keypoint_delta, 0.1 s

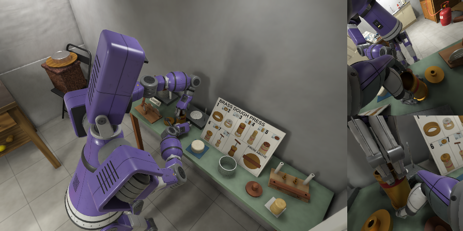R 39 986 895, -11 63 77, 99 -1 15, 64, tips 15 5 125, 24 84 126, 6 84 125, -10 43 55. L 36 890 899, 1 100 0, 58 0 81, 54, tips 15 -11 125, 24 -80 125, 6 -79 125, -10 -42 56. Base. Camera 1854, -1 71 70, 100 1 0

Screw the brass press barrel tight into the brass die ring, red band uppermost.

R501501500513499502483501498t503539493i498480498m499481496r500500500 L500500500501500480496500524t501478497i499512498m500513497r500500500 B500500500
